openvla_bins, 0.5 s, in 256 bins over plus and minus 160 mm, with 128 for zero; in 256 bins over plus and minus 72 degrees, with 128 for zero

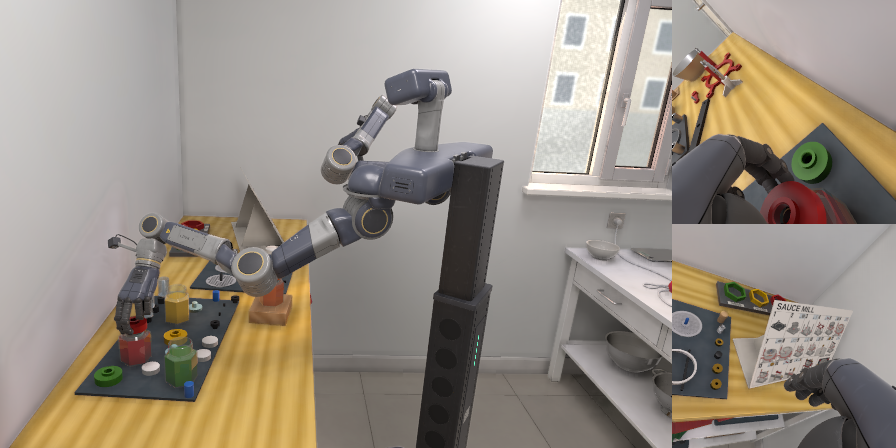R 43 -204 1788, -5 95 30, -85 -20 49, 96, tips 15 -12 123, 21 106 124, 4 106 125, -13 107 122, -28 104 102. L -494 241 1246, -7 95 30, 11 -29 95, 53, tips 15 -11 124, 24 -79 125, 6 -79 125, -10 -40 64, -21 -39 57. Base. Camera 739, 6 -95 -30

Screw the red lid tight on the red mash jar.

128 128 128 128 128 128 255 128 128 128 128 128 128 128 128 128 128 128 128 128 128 128 128 132 129 126 157 137 100 128 126 127 128 130 127 129 131 127 128 128 125 128 128 125 128 128 128
